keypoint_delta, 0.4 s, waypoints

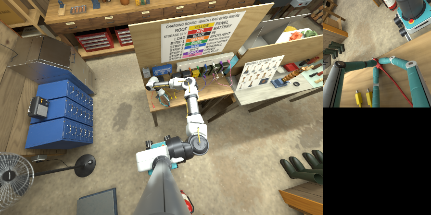R 69 1031 446, 50 72 -48, -52 69 50, 10, tips 0 -8 196, 12 4 199, -13 4 199. Base. Camera 1046, 0 93 37, 100 0 0

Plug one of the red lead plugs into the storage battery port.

R500501500502497498497503502t500491504i499502501m502502501 B500500500
